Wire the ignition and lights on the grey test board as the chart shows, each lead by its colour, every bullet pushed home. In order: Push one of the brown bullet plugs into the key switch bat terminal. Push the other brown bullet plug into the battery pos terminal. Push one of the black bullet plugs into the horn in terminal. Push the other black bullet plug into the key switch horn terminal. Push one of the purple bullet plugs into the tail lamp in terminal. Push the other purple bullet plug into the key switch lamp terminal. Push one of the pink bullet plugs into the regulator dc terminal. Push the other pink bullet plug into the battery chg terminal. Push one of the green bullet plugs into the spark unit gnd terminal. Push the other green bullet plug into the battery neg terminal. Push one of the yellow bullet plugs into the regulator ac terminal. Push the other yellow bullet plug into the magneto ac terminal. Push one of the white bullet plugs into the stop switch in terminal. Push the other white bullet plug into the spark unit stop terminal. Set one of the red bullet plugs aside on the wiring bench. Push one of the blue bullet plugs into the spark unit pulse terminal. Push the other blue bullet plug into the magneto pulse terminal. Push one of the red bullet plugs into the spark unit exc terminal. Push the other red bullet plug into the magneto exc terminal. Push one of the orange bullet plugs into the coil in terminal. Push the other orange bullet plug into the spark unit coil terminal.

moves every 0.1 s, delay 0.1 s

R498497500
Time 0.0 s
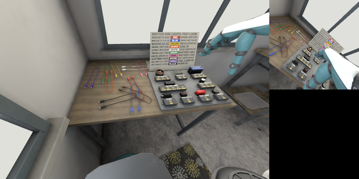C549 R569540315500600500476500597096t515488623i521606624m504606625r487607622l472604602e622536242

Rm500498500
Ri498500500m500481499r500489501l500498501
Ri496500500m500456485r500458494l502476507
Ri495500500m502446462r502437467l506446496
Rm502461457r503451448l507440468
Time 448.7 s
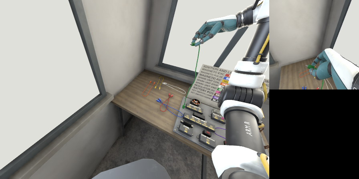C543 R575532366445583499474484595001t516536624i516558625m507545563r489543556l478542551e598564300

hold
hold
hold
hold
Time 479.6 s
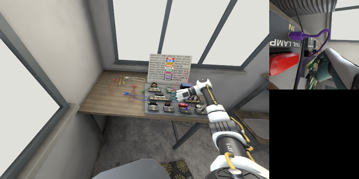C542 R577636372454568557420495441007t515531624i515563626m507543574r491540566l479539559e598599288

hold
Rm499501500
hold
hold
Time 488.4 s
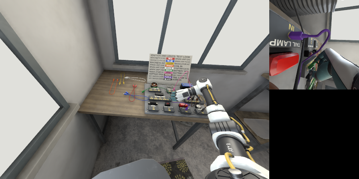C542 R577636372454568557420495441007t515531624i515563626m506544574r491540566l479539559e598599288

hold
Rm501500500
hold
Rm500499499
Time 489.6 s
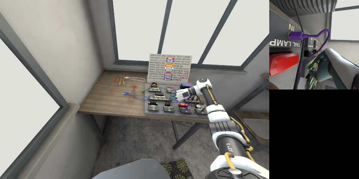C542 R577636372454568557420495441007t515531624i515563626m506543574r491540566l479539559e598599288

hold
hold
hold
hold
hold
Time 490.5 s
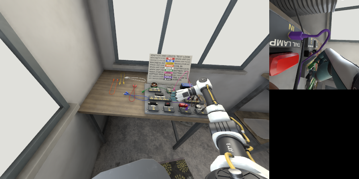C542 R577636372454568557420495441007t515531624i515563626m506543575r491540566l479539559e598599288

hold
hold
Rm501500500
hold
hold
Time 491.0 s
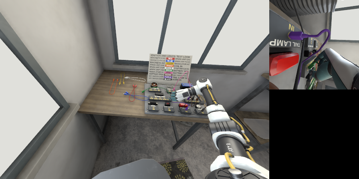C542 R577636372454568557420495441007t515531624i515563626m506543575r491540566l479539559e598599288

hold
hold
Rm500500499
Rm499500499
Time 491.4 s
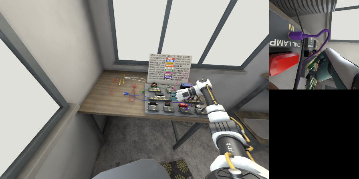C542 R577636372454568557420495441007t515531624i515563626m507543575r491540566l479539559e598599288

hold
Rm499500500
hold
hold
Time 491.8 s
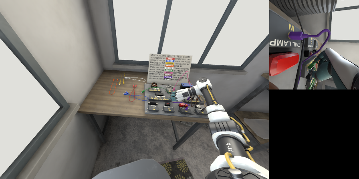C542 R577636372454568557420495441007t515531624i515563626m506544574r491540566l479539559e598599288

hold
Rm500500501
hold
hold
hold
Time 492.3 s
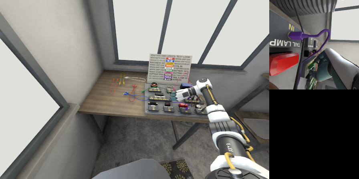C542 R577636372454568557420495441007t515531624i515563626m506544574r491540566l479539559e598599288

hold
hold
hold
hold
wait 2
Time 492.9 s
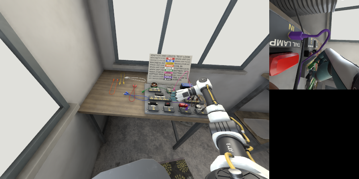C542 R577636372454568557420495441007t515531624i515563626m506544574r491540566l479539559e598599288

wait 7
Rm501500500
hold
hold
hold
hold
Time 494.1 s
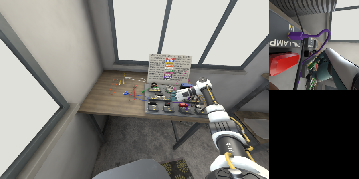C542 R577636372454568557420495441007t515531624i515563626m507544574r491540566l479539559e598599288

hold
hold
Rm499500500
hold
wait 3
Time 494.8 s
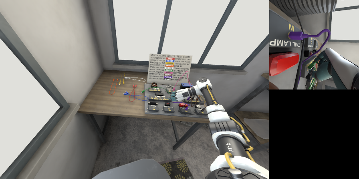C542 R577636372454568557420495441007t515531624i515563626m506544574r491540566l479539559e598599288

hold
hold
hold
hold
hold
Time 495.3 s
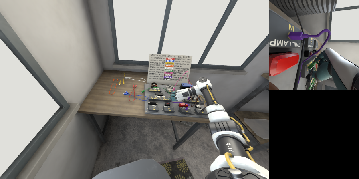C542 R577636372454568557420495441007t515531624i515563626m506544574r491540566l479539559e598599288

hold
hold
hold
Rm500499499
hold
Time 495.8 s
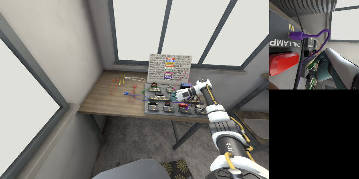C542 R577636372454568557420495441007t515531624i515563626m506544574r491540566l479539559e598599288

hold
hold
Rm500500501
hold
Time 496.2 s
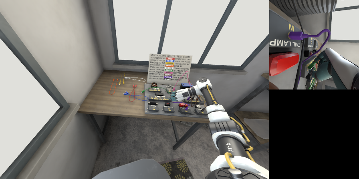C542 R577636372454568557420495441007t515531624i515563626m506543573r491540566l479539559e598599288

hold
Rm499501500
hold
hold
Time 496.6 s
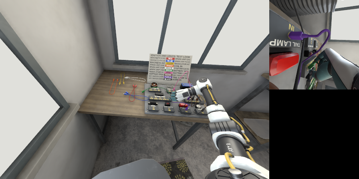C542 R577636372454568557420495441007t515531624i515563626m506543574r491540566l479539559e598599288

hold
Rm500500501
hold
Rm501500501
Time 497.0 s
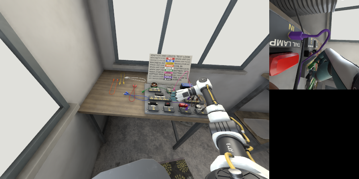C542 R577636372454568557420495441007t515531624i515563626m506544574r491540566l479539559e598599288

hold
hold
hold
hold
hold
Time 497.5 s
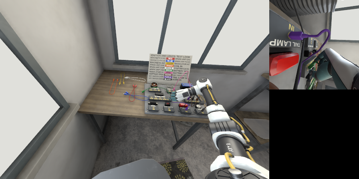C542 R577636372454568557420495441007t515531624i515563626m507544575r491540566l479539559e598599288

Rm500500499
hold
hold
Rm499499500
hold
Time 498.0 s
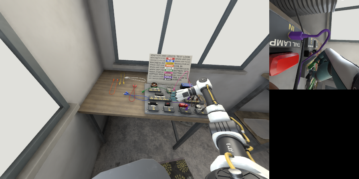C542 R577636372454568557420495441007t515531624i515563626m507544574r491540566l479539559e598599288

hold
R502502503
R502503502
R502503501
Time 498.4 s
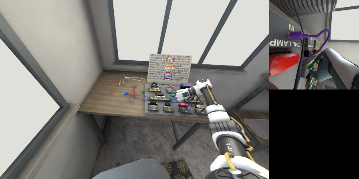C542 R577636372454568557420495441007t515531624i515563626m506543574r491540566l479539559e598599288

R502503500m500500501
R502503500
R502503501
hold
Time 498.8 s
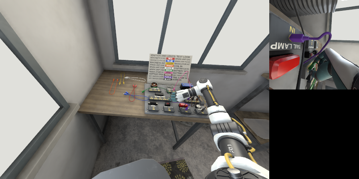C542 R577637371454568557420496441007t515531624i515563626m506543575r491540566l479539559e599599287

hold
Rm500500499
hold
Rt500505500i501495500
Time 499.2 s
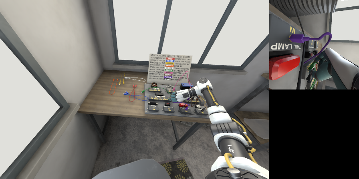C542 R577637371454568557420495441007t515531624i515563626m506543574r491540566l479539559e599599286

Ri501494500
Rt500505500i501494500
Rt500503499i500496499
Rt501510497i501490496m500500499r500501498l500501499
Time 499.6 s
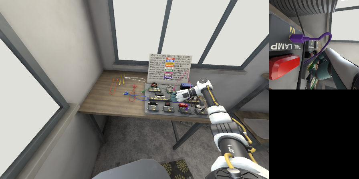C542 R577637371454568557420495441002t515534625i516559626m506543574r491540566l479539559e599599286

Rt501515495i502484494m500500497r500500497l500500497
Rt502516495i503484494l501500497
Rt502516495m500500497r500500497l501500497
Rm500500497r500500497
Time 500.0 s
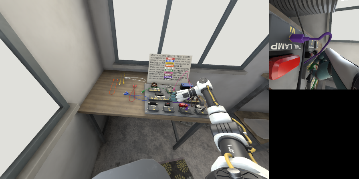C542 R577637371454568557420495441000t514534625i516556625m506543571r491540564l479539557e599599286

Rm500500497l500500498
Rm500500497r499500497l500500498
hold
Rt504522492i503480492m500500497r500501497l500501498
R502500502t504525490i504477490m500500497
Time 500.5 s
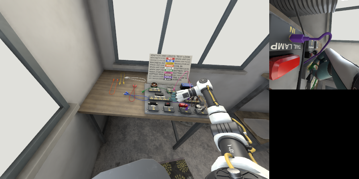C542 R577637371454568557420495441000t513534625i517556625m506544567r490540560l479539554e599599286

R503498502499501499500t504526490r500501498l500501498
R503496502498504498500m500501498r499501499
R501494502496509497500r499501499l500501499
R499491504493517496500i504477489m500501498r500501499
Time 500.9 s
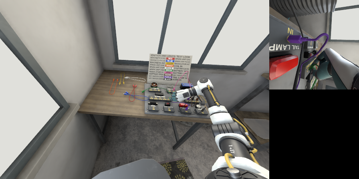C542 R577635371456569557418496442000t513535625i516555625m506544564r490541557l479541552e600599285

R497489506489525494500
R496490507485532494500
R495492508482536495500t506526490r500502499
R495495510480539497500
